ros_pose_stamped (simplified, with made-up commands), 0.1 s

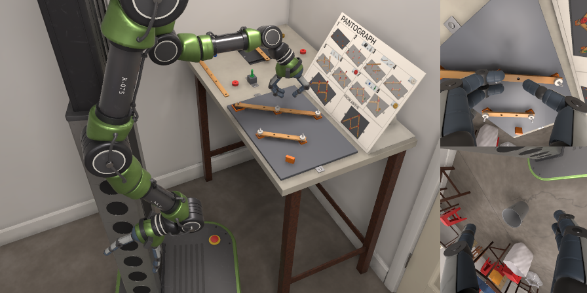R -82 -238 718, -52 -11 -85, 85 -6 -52, 126, tips 0 -75 146, 12 74 147, -12 74 147. L 443 275 869, 3 -2 -100, 95 -30 3, 27, tips 0 22 130, 12 -21 131, -12 -22 131. Base. Camera 170 -1014 1869, 2 73 -69, 100 -6 -4
right_pose: {position: {x: -0.0816, y: -0.2377, z: 0.7179}, orientation: {x: -0.689, y: -0.670, z: 0.235, w: 0.148}}
right_gripper: {position: 0.1261}
right_thumb: {thumb_x: 0.0000, thumb_y: -0.0749, thumb_z: 0.1456}
right_index: {index_x: 0.0115, index_y: 0.0736, index_z: 0.1467}
right_middle: {middle_x: -0.0115, middle_y: 0.0736, middle_z: 0.1467}
left_pose: {position: {x: 0.4428, y: 0.2746, z: 0.8691}, orientation: {x: 0.805, y: 0.592, z: 0.004, w: 0.018}}
left_gripper: {position: 0.0268}
left_thumb: {thumb_x: 0.0000, thumb_y: 0.0224, thumb_z: 0.1296}
left_index: {index_x: 0.0115, index_y: -0.0214, index_z: 0.1307}
left_middle: {middle_x: -0.0115, middle_y: -0.0217, middle_z: 0.1308}
base: {forward: 0.0000, left: 0.0000, turn_left: 0.000}

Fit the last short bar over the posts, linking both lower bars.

right_pose: {position: {x: -0.0815, y: -0.2379, z: 0.7179}, orientation: {x: -0.689, y: -0.670, z: 0.236, w: 0.148}}
left_pose: {position: {x: 0.4321, y: 0.3525, z: 0.8679}, orientation: {x: 0.765, y: 0.644, z: 0.005, w: 0.011}}
left_gripper: {position: 0.0266}
left_thumb: {thumb_x: 0.0000, thumb_y: 0.0225, thumb_z: 0.1295}
left_index: {index_x: 0.0115, index_y: -0.0217, index_z: 0.1311}
left_middle: {middle_x: -0.0115, middle_y: -0.0212, middle_z: 0.1311}
base: {forward: 0.0001, left: -0.0001, turn_left: 0.000}
